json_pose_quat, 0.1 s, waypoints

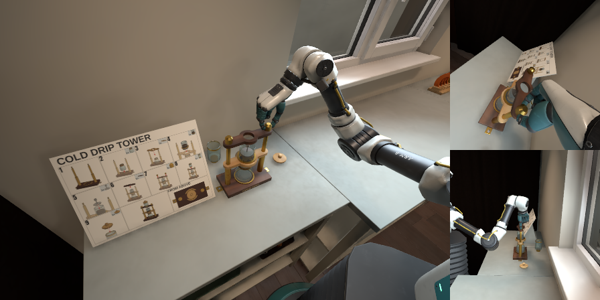R 492 -355 252, 0 0 -100, 67 74 0, 10, tips 14 29 125, 16 63 125, 6 45 70, -10 41 63, -21 41 56. Base. Camera 369 201 662, 33 -64 -69, -89 -46 1
{"arm": {"position": [0.492, -0.355, 0.252], "rotation": [0.001, 0.357, 0.934, 0.001], "gripper": 0.010, "thumb": [0.014, 0.029, 0.125], "index": [0.016, 0.063, 0.125], "middle": [0.006, 0.045, 0.070], "ring": [-0.010, 0.041, 0.063], "little": [-0.021, 0.041, 0.056]}, "base": [0.000, 0.000, 0.000]}

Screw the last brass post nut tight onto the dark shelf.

{"arm": {"position": [0.491, -0.354, 0.253], "gripper": 0.016, "thumb": [0.014, 0.024, 0.125], "index": [0.016, 0.068, 0.126], "middle": [0.006, 0.045, 0.069], "ring": [-0.010, 0.041, 0.062]}, "base": [0.001, 0.000, -0.001]}
